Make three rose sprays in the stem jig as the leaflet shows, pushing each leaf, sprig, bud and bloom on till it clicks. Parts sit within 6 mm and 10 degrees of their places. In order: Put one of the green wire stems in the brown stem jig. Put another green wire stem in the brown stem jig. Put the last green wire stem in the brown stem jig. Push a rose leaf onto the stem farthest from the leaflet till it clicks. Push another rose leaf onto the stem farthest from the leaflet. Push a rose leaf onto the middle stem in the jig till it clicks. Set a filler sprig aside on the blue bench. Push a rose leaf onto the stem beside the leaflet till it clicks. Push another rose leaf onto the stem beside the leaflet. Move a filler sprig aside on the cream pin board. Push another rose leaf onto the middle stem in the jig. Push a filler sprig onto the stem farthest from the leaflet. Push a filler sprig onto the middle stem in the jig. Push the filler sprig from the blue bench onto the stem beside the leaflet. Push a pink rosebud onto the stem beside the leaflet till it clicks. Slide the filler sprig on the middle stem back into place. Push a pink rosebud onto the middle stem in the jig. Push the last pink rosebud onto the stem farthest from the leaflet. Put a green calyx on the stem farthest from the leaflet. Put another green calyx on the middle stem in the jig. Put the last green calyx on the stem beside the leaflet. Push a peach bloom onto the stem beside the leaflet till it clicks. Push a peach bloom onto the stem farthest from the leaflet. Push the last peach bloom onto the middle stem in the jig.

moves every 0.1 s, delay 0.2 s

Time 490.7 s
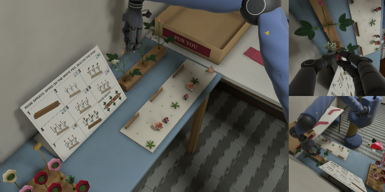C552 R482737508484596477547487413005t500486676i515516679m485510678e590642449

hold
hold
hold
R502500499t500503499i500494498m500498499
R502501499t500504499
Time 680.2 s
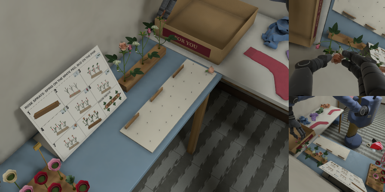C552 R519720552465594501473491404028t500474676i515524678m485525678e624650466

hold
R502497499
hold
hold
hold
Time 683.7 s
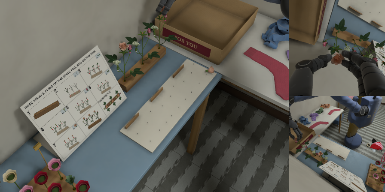C552 R520720556462592504473493404026t500475676i515523678m485524678e629652467

hold
hold
hold
R501500498503500502500
R501501498505500505500
R502501498507500507500
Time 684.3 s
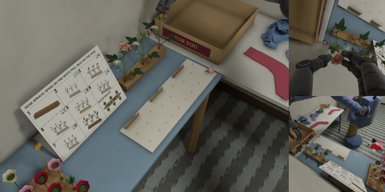C552 R520720556461592506473494404026t500475676i515523678m485524678e631652467

R501502498507500507500
R500503498505500505500
R500504498
R500505498
R500505498
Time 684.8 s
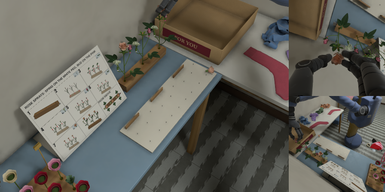C552 R519722556453587514473501404026t500475676i515523678m485524677e646658471

R500504499
R500503499
R500502499
R501501498
hold
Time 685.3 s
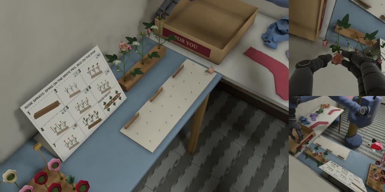C552 R519724556453587514473500404026t500475676i515523678m485524677e647659472

hold
hold
Rt500503499m500499500
R500499499
hold
hold
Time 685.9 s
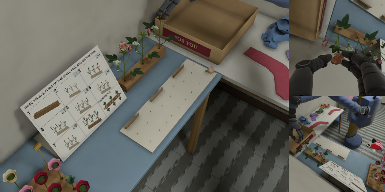C552 R520725556453587514473500404026t500475676i515523678m485524678e647659472

hold
R500500499
R500502499m500498500
R501503499498500502500
R502502500497500504500
R501500501497500500500
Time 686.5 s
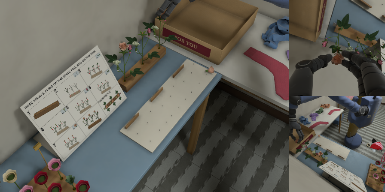C552 R519726556452587513473500404026t500475676i515523678m485524678e648661473

R499498500498500496500
R496499497502500494500t500503499
R498499496505500495500
R501499495506500499500
R503499497506500503500i500498500
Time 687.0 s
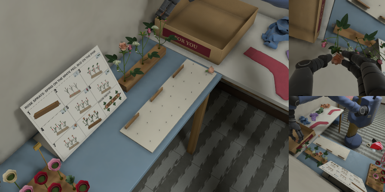C552 R519727556456589513473501404026t500475676i515523678m485524678e643658471

R503499499501500504500
R502499500496500503500
R500499500
hold
hold
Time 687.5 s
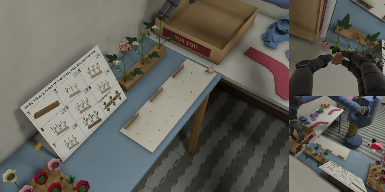C552 R520727556452587514473500404025t500476676i515523678m485524678e648661473

hold
hold
hold
hold
R500497499
R500496499
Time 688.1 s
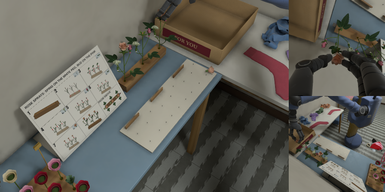C552 R520727556452587514473500404025t500476676i515523678m485524678e648661473

R500495499
R500494499
R500495499
R501496499
R501497499
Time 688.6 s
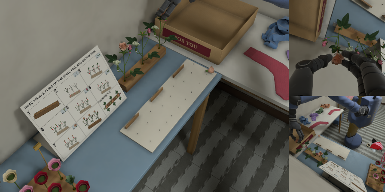C552 R520725556452587514473500404025t500476676i515523678m485524678e647660472

hold
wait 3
R500504498
R500508498
R501507499498500502500
R502502500497500502500t500502500m500497499
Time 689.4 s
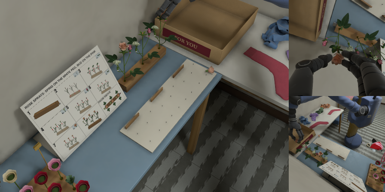C552 R520726556452587514473500404025t500476676i515523678m485524678e648661473

R500500501495500499500i500498499
R498499500495500494500
R496500498501500492500i500498499
R497500495508499493500t500503500
R501499494511499500500i500498500e513497498
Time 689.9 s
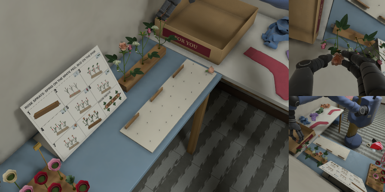C552 R519728556457590509473497404024t500476676i515522677m485523678e641659472

R504499495510500507500m500498500e534508503
R507499498503500511500t500503499i500497500m500497500e536521509
R506500501496500511500t500504498m500496499
R502500504491500506500i500496499
R499499504489500500500t500504499m500496499
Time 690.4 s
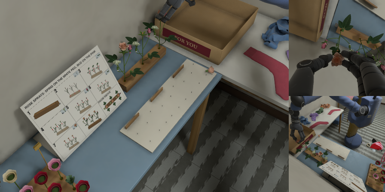C552 R520728555448584517473503404022t500477676i515521678m485522678e655662473

R497497499496500496500
R497497496504500494500
R499496495i500497499
R500498497502500498500
hold
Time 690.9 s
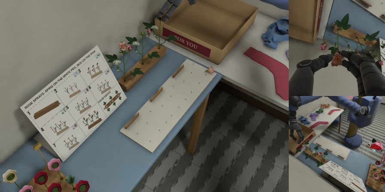C552 R520728555452587513473500404022t500477676i515521678m485522678e648660472

hold
hold
hold
hold
hold
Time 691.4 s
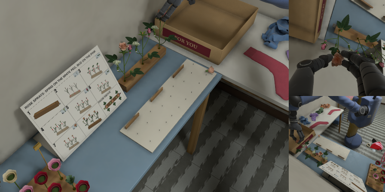C552 R520729556453587513473500404021t500477676i515520678m485522678e648660472

hold
hold
hold
hold
R500497499
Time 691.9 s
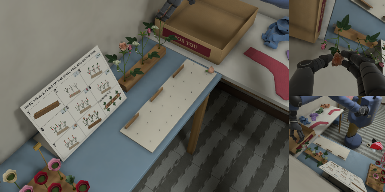C552 R520729556453587513473500404021t500478676i515520678m485521678e648660472

R500496499
R500495499
R501494499
R501494499
hold
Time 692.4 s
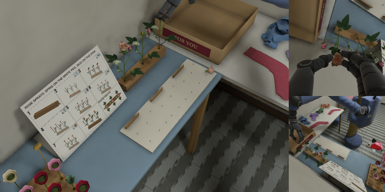C552 R520727556453587513473500404021t500478676i515520678m485521678e647659472

hold
R500498499
hold
R500498498
hold
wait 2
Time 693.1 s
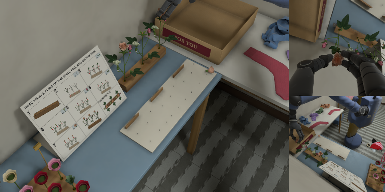C552 R520726556453587513473500404021t500478676i515520678m485521678e647658471

R500504499
R501509499500500501500
R502508499498500503500
R502503500496500504500
R500500502494500499500e479510506
R497500503493500493500e453503503
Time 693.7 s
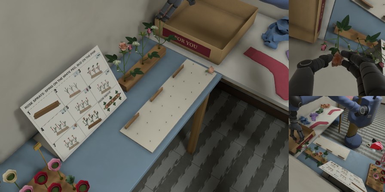C552 R520730556450586512473498404020t500478676i515520678m485521678e650662473

R494500499497500490500
R494501494507499490500t500504499i500498500m500497499
R499498492514499495500
R504497493515499504500i500498500m500498500e534495497
R507499495510500511500i500497500e546504500
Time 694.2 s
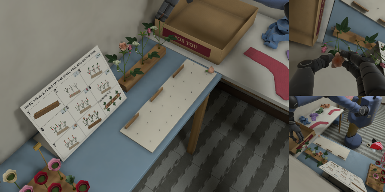C552 R519731555461591515473504404016t500480676i515519678m485519677e640658471

R509501499501500515500e544520507
R506501502493500514500t500503499m500497499e530532512
R502500506487499507500
R498499505486499499500t500502500i500499500m500498500
R496497500495500493500t500501500m500499500
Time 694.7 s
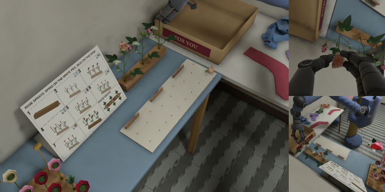C552 R521731555445582516473500404016t500480676i515518678m485519677e656664473

R496496495505500492500
R498496494507500495500t500501500
Rt500500501i500500499m500499500
Rt500499500m500499500
Rm500501500
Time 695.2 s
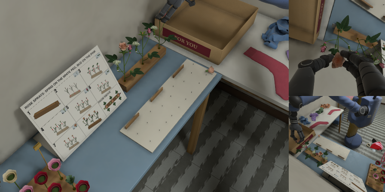C552 R520730555452587514473500404017t500480676i515518678m485519678e649659471

Rt500501499
hold
Ri500499500m500499500
Rt500503499i500498499m500497499
Ri500497499
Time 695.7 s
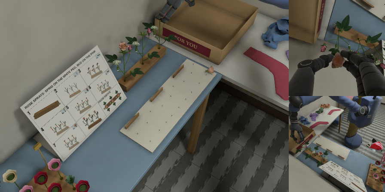C552 R520731555452587514473500404018t500479676i515519678m485520678e649659471

hold
R501497499i500498500
R501496499
R501494499
R500494499m500499500
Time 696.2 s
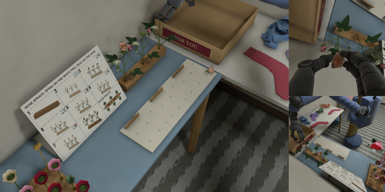C552 R520730556452587514473500404016t500480676i515518677m485519678e649658471

R500495499t500502500
R500496499t500501500i500499500
hold
Rm500499500
Ri500499500
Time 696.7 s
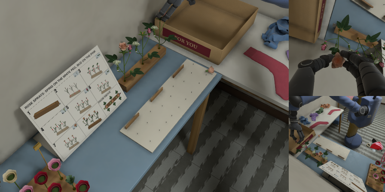C552 R520729556452587514473500404017t500480676i515518678m485519678e648658471

Rt500500499
Rt500499500
Rm500500499
Rt500501500m500501500
hold
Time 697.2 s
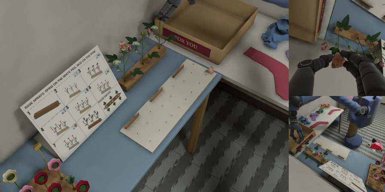C552 R520729556452587514473500404018t500478676i515518678m485519678e648658471

R500501498t500502499m500499500
R500507498t500502500
R501510499499500501500i500499499
R502507500497500503500t500501500
R502502501495500502500
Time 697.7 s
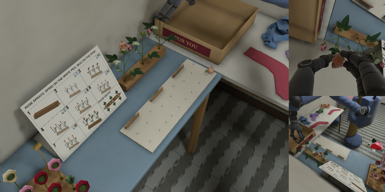C552 R520731555452587514473500404017t500479676i515518678m485520678e649659472

R499501502493500496500e467507506
R495501501494499491500e450502503
R493502496502499489500e460494497
R495503493511499491500m500499500e487488492
R500504492515500500500i500498500m500498500e520491494
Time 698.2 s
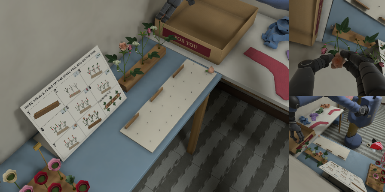C552 R519732557456590506473494404017t500480676i515518678m485520678e639659472

R505504493513500508500t500503500m500497500e544498497
R508504497505500514500t500503499e547516505
R507504501496499515500t500503499m500498500
R503503504488499509500
R499502505484499501500t500501500i500499500
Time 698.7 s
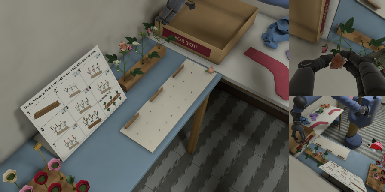C552 R521732555446582520472505404016t500480676i515518678m485519678e658661471

R494501501491499494500m500498499
R494501496503500491500i500499500
R497501494507500493500t500500501m500498499
hold
hold
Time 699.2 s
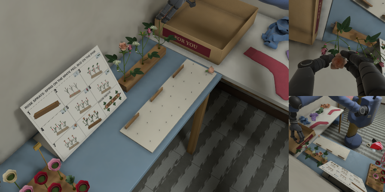C552 R520732555452587513473500404017t500480676i515518678m485520678e649657471

hold
hold
hold
R499501498
hold
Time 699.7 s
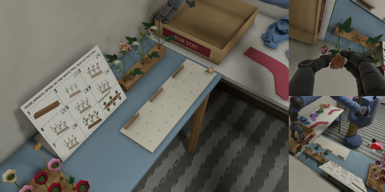C552 R520732555452587514473500404017t500480676i515518678m485520678e649657471

R500499499
R500496499
R500495499
R500494498
R500494498
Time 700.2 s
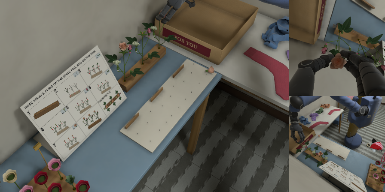C552 R520732556452587514473501404017t500480677i515518678m485520678e648656470

R500495498
hold
hold
hold
hold
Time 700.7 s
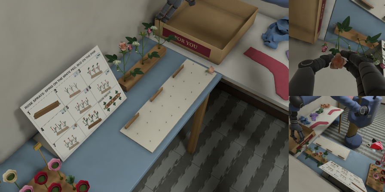C552 R520730555452587514473500404017t500480677i515518678m485520678e648656470

hold
R500499499
R501500499
R501502499
R500503499
R500502499
R500501499
hold
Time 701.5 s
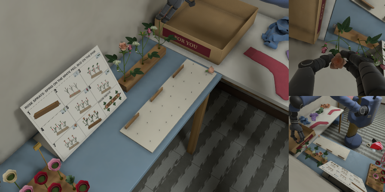C552 R520732555452587514473500404017t500480677i515518678m485520678e648657470

hold
R500499499499500498500
R500499499498500496500
R499498498498500494500
R498498499499500494500
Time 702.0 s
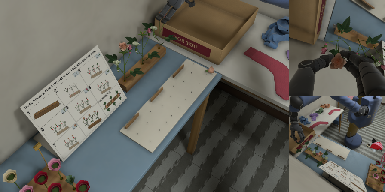C552 R520732555455588512473500404017t500480677i515518678m485520678e645655470

R498498499499500494500
R500497499498500494500
R500497499498500494500
R499497499498500495500
R499497499498500495500
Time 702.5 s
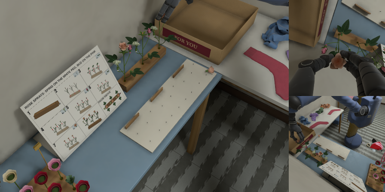C552 R520731556464593510473500404017t500480677i515518678m485520678e633650466

R500497499498500494500
R500497499499500494500
R499496499499500494500
R500495499498500495500
R500496499498500495500
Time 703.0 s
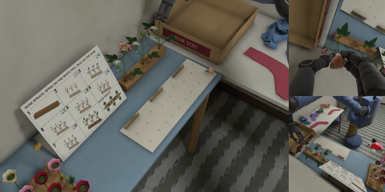C552 R519731556473596507473500404017t500480677i515518678m485520678e619647463

R500496500499500494500
R500496499499500494500
R500495499498500494500
R500495499498500493500
R499494499498500492500
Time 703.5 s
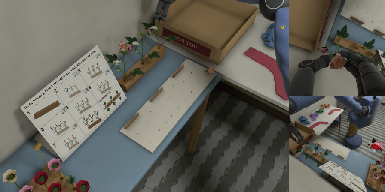C552 R519729556484599504474500404017t500480677i515518678m485520678e603646457

R499494499498500492500
R500494500498500493500
R500493500498500493500
R500492500497500493500
R500492499498500493500
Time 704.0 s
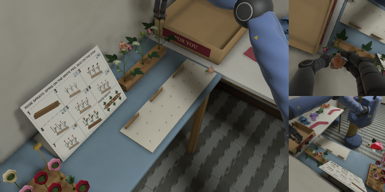C552 R518727556497600501473500404017t500480677i515518678m485520678e581650450

R501495498499499496500
hold
R503497498500500500500
hold
R500499499
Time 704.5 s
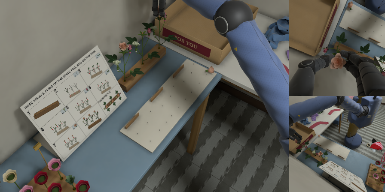C552 R518725556505600498474500403017t500480677i515518678m485520678e573654447

hold
hold
hold
hold
hold
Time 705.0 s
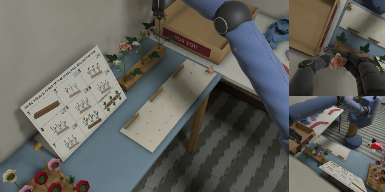C552 R518725556505600498474500403017t500480677i515518678m485520678e572654447

hold
R502498498
R503498498
hold
hold
hold
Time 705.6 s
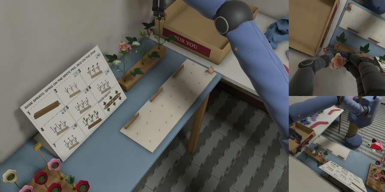C552 R518725556505600498474500403017t500480677i515518678m485520678e573654447

R501495499
R501492498
R503490495500502500500
R506493490500505500500
R510503482500510501500
R513513475500514501500e519493508
